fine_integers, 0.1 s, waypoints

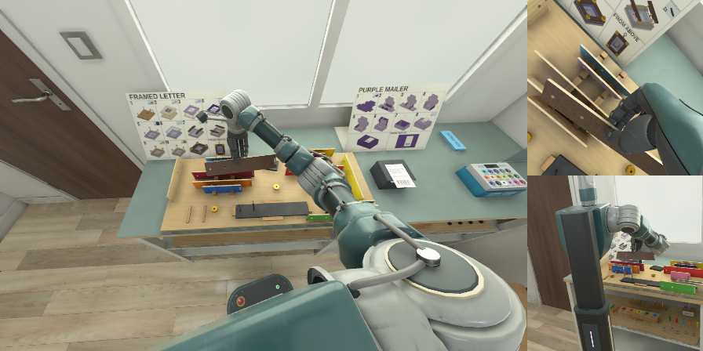R 566 -56 934, -52 13 -84, 85 -6 -53, 0, tips 16 39 124, 21 54 126, 4 53 125, -13 52 121, -27 51 109. Base. Head -18 56. Camera 122 -25 1464, 53 -17 -83, -31 -95 0
56627,-5569,93396,-19570,-17714,4268,0,1556,3950,12420,2095,5406,12550,430,5321,12472,-1282,5194,12119,-2726,5075,10941,0,0,0,-3186,9767

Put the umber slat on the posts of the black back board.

50145,-8323,93407,-17012,-15401,6353,0,1689,5478,11836,1998,4633,12255,434,4997,12341,-1252,5152,12153,-2706,5210,10941,-6,-54,-7,-3087,9756
